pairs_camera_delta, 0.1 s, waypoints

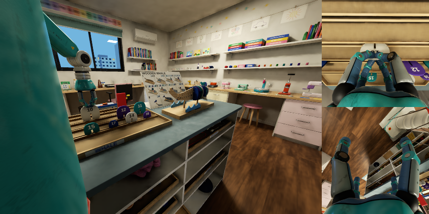R 353 -67 -88, 0 95 30, -62 -23 75, 126, tips 0 -73 123, 72 0 123, 0 72 123, -72 0 123. L -361 -10 540, 1 95 30, 11 -30 95, 6, tips 0 9 122, 9 0 122, 0 -10 122, -10 0 123. Base. Head 52 17. Camera 1089, 0 -95 -30

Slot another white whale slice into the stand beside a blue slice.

R: position x=+0 y=+0 z=+0 | L: position x=+0 y=+0 z=-1 rotation rx=+0.0 ry=+0.1 rz=+0.1 grip=-6 thumb thumb_x=+0 thumb_y=-16 thumb_z=-10 index index_x=-24 index_y=+0 index_z=-17 middle middle_x=+0 middle_y=+23 middle_z=-16 ring ring_x=+24 ring_y=+0 ring_z=-17 | base forward=+1 left=+0 turn_left=+0.0 | head pan=-0.3 tilt=+0.0
